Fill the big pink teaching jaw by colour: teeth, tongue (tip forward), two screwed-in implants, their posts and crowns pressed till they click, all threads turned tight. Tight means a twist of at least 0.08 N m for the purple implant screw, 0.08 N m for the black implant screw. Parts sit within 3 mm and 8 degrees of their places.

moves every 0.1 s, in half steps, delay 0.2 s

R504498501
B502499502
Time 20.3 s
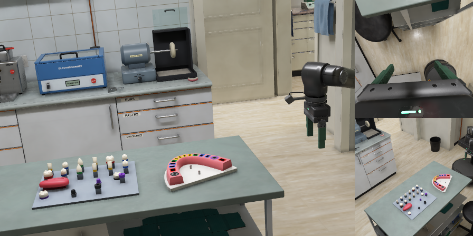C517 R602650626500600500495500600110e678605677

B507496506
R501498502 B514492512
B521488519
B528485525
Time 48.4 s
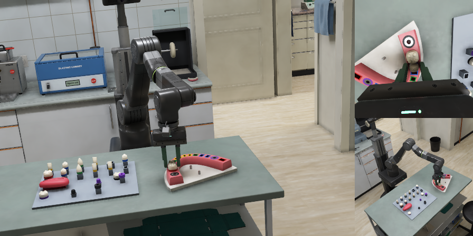C517 R479661623500600500400500497032e460573709

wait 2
R499482502
R499466502
R498452501500502500500
R494446505500506500507
R476456518500516500500
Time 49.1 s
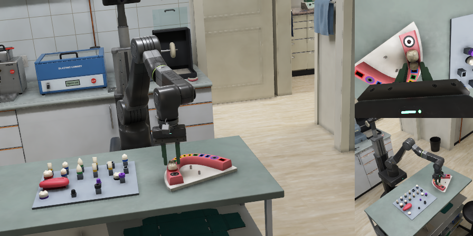C517 R479656623500600500400500497032e459572710

R455474530500530500500
R440484538500546500500
R435490543500556500500
R434496547500560500500
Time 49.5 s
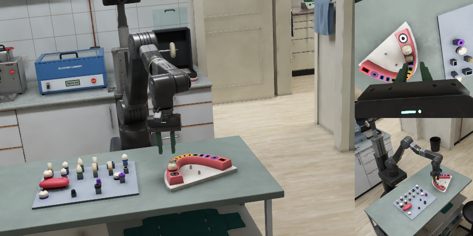C517 R472648627500600500401500515036e454565716

R434498547500562500500
R434498547500562500500
R434498545500562500500
R432500544500562500500
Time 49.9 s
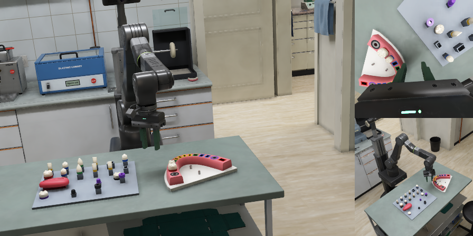C517 R458648637500600500418500558039e446558725

R434502545500562500500
R437508544500560500500
R442514541500558500500
R455520530500548500500
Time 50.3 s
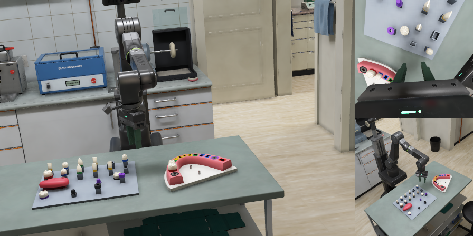C517 R443648647500600500454501589039e440554733

R470522522501536502500
R486520512501520502500
R494516505500506500500
R499508502
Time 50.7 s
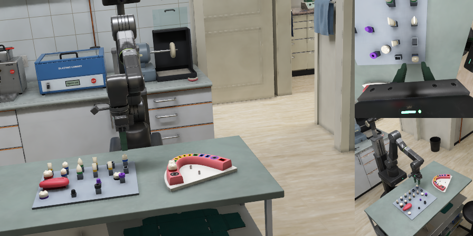C517 R435653652500600500485500599039e437553735

R499502502
hold
hold
R501510502
R501522504
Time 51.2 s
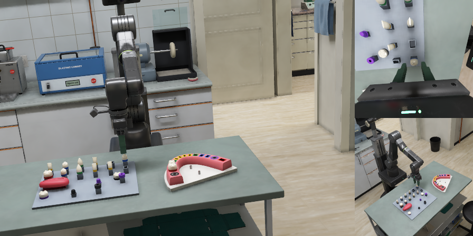C517 R434655652500600500486500599039e437553734

R501532502
R501536502
R499528502
R499516502500500500461
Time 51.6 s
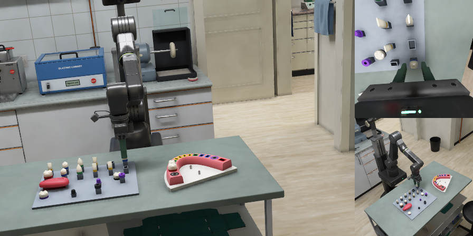C517 R435662653500600500486500599039e438554731

R499506502
hold
hold
hold
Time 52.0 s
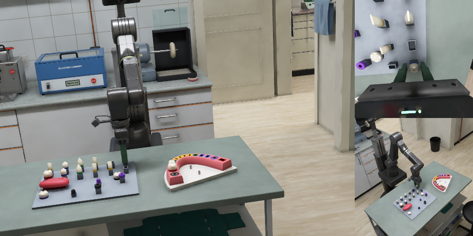C517 R435664653500600500486500599023e438555730

hold
R499496502
R499482502
R499464502500498500500
R502442501500494500500
R507426498500488500500
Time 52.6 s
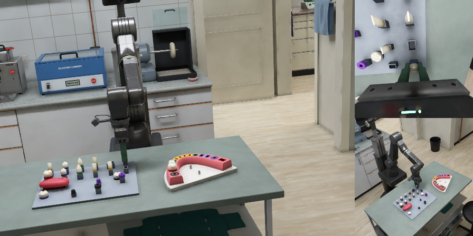C517 R435661653500600500486500599022e438554732

R526424489500470500500
R547436477500454500500
R564458467500442500500
R574478462500434500500
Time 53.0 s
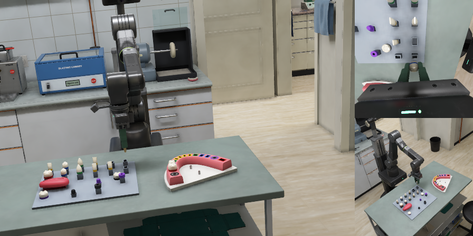C517 R439646651500600500469500595022e439552736

R577490460500432500500
R577496460500434500500
R579500461499434498500
R579502461499434498500
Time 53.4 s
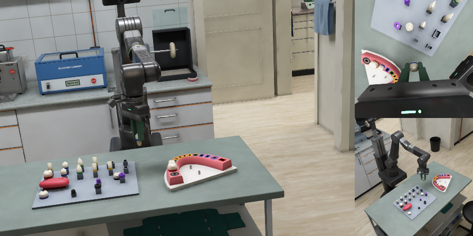C517 R455642642499600500428499569022e446557729

R577504460500438500500
R572508463500444500500
R555520471500460500500
R535532481499476498500
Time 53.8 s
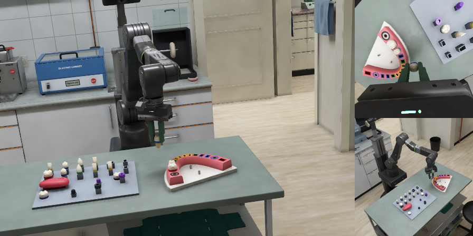C517 R472643633499600500404499527022e454563720

R517540493499490498500
R504540501
R499532502
R498522501
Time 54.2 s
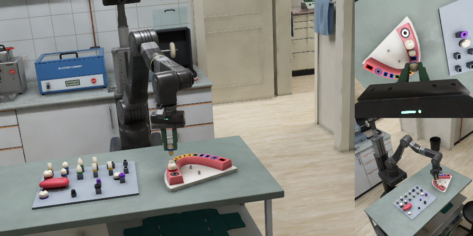C517 R479650629500600500401500511022e458567716

hold
hold
hold
R499500502
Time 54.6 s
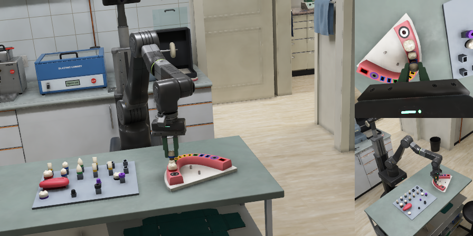C517 R479654629500600500401500512022e458568715

R500502500
R498504499
R498506501
R499508502
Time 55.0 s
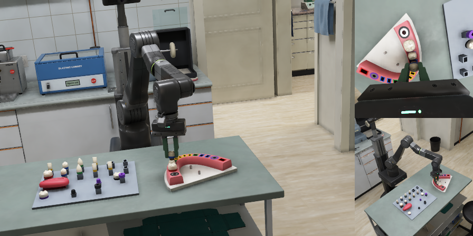C517 R479655629500600500401500512022e458568715

R499508502
R499510502
R497510503
R498510501
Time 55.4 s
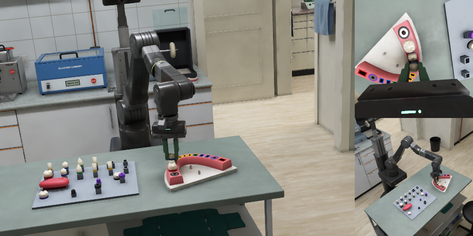C517 R479657629500600500401500512022e458568714

R498508501
R499508502
R499510502
R499508502
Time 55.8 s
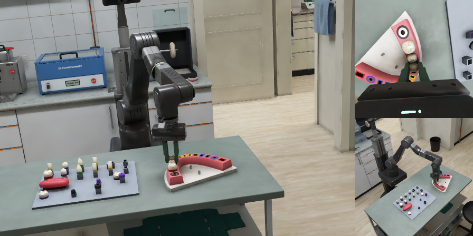C517 R479660629500600500401500512022e459569714

hold
R498498501500500500510
hold
hold
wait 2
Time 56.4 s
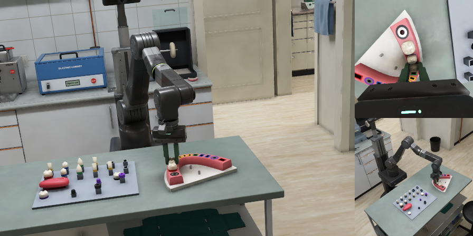C517 R479661629500600500401500512022e459569713

hold
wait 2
R499484502
R499466502
R499452504
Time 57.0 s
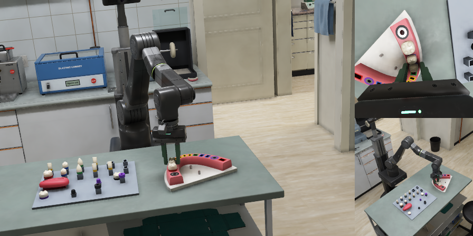C517 R479660629500600500401500512032e459569713

R493452502500502500503
R470464501500510500500
R447482503500518500500
R430494504500526500500
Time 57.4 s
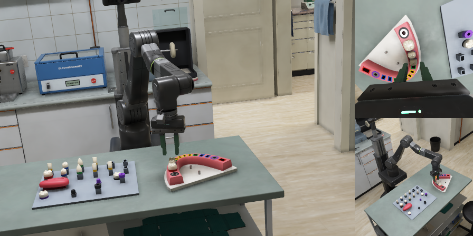C517 R477651629500600500401500515032e456567716

R421496505500534500500
R417498504500538500500
R417498504500538500500
R417498504500538500500
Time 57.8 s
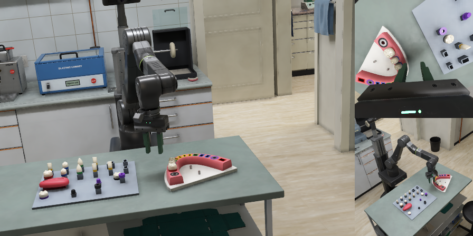C517 R460650629500600500408500538035e449564717

R419498505499536502500
R419500505499536502500
R419498505500538500500
R419498505500538500500
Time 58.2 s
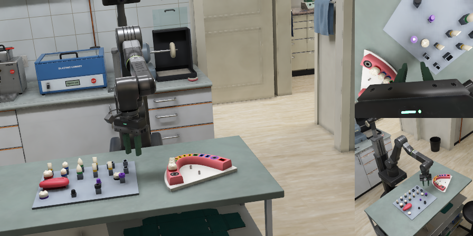C517 R442650630500600500422500563035e442562718

R419498505500538500500
R419498505500536500500
R419498505499536502500
R422500504499538502500
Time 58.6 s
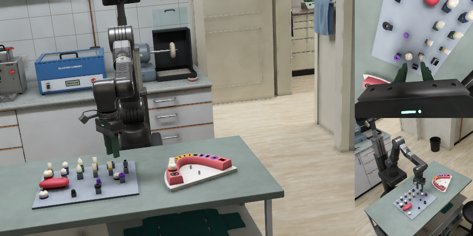C517 R424650631501600500443500582035e434561718

R422502504500538500500
R424504504500536500500
R427506505499534502500
R443510504499530502500
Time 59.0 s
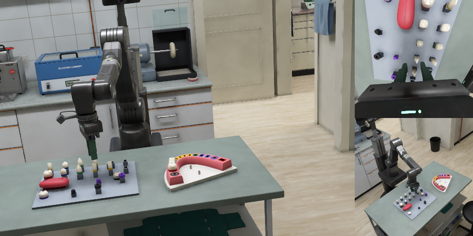C517 R407651631500600500469500595035e427562717

R460516502500522500500
R478516504500512500500
R489514503
hold
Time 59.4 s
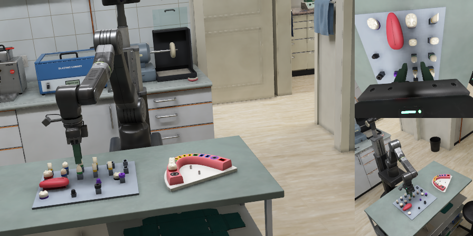C517 R397654632500600500486500599035e423564715

hold
hold
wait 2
R504500501
hold
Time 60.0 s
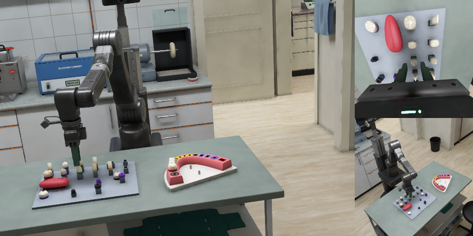C517 R396655632500600500486500599035e423564714

R503498503
hold
hold
R499510502
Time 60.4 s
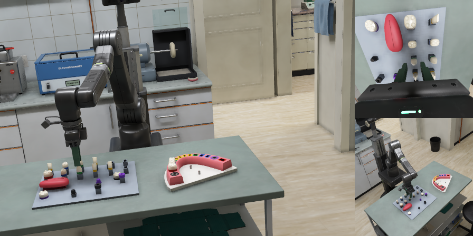C517 R397655632500600500486500599035e423564715

R499522502
R501532502
R501536502
R501528502
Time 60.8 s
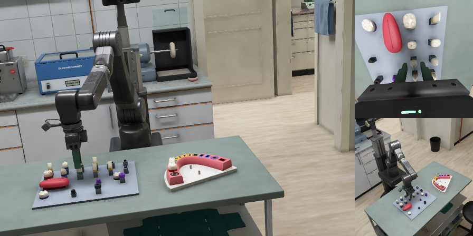C517 R397659632500600500486500599035e423565713

R499516502
hold
R501500502
R502498501500500500465
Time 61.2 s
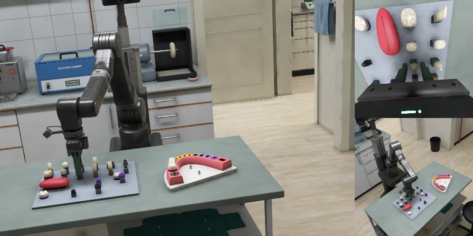C517 R397664632500600500486500599035e423566712

hold
hold
hold
hold
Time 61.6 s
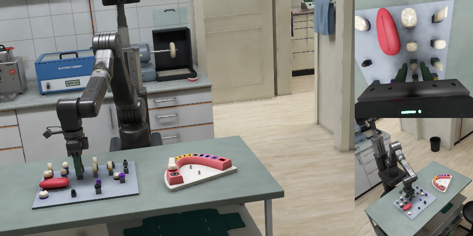C517 R397664632500600500486500599030e423566711

hold
R501496502
R501484502
R501466502
R501442502500498500500
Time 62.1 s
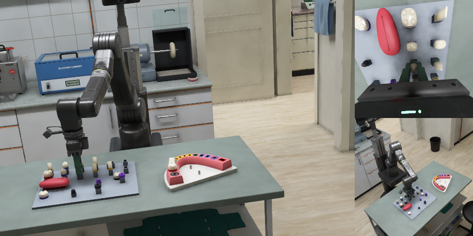C517 R397663632500600500486500599018e423566712

R506426502500494500500
R526424504500484500500
R551434503500476500500
R574456504500470500500
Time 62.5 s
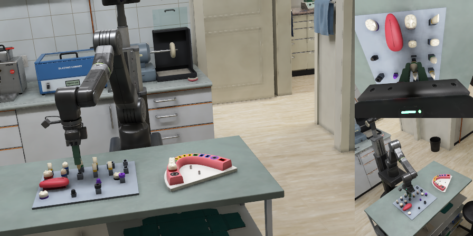C517 R398650632500600500482500598018e424562717

R591474504500464500500
R598490507500462500500
R598496507500464500500
R596498506500464500500
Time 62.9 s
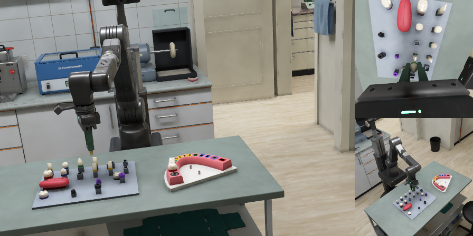C517 R415642632500600500459500591018e432560721

R597498504501464498500
R597500504501464498500
R598500507500464500500
R598498507498464499500
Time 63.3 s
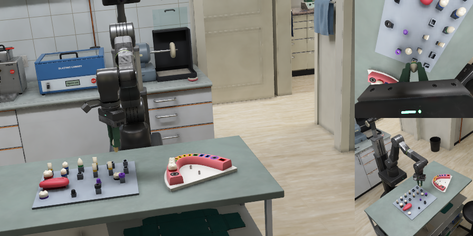C517 R437642633500600500435500576018e440559722

R596498506499464498500
R595500504501464498500
R595502504500464500500
R591504504500466500500
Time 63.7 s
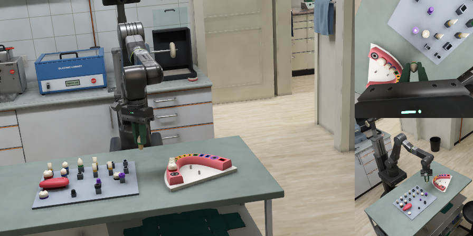C517 R458642634500600500417500555018e448560723

R582508506501470498500
R559522505501480498500
R534534504500488500500
R514540502
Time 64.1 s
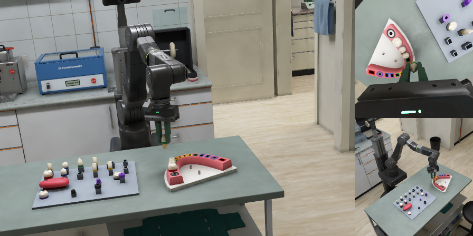C517 R477644635500600500406500534018e456563721

R504538501
R498530501
R497520503
R498508501
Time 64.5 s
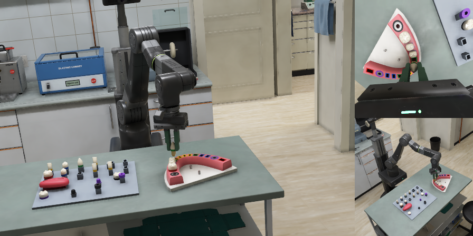C517 R481653635499600500405499530018e458565719

hold
hold
hold
hold
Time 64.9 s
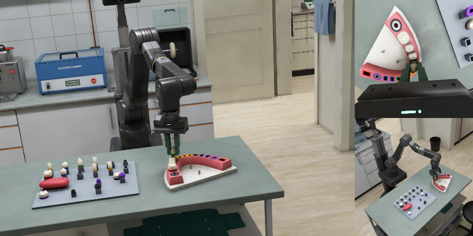C517 R481655635500600500405500530018e458565719

hold
R497498503
hold
hold
R498500501
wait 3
R499502502
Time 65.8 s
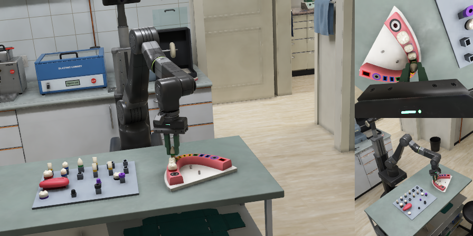C517 R480655635500600500405500530018e458565719

R498506501
R498508501
R499508502
R499508502
R499508502
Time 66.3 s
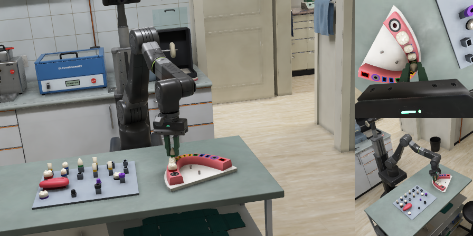C517 R480656635500600500405500530018e458565718

R498510501
R498510501
R498508501
R498508501
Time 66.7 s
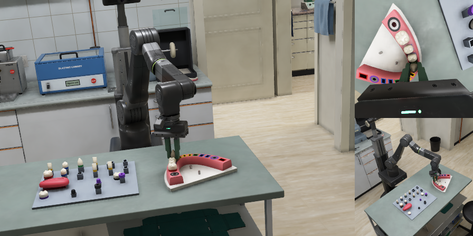C517 R480659635500600500405500530018e458566718

R498510501
hold
R498502501498500499510
hold
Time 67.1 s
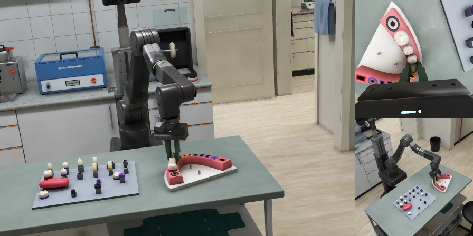C517 R480661635500600500405500530018e459566717

hold
R498500501
hold
hold
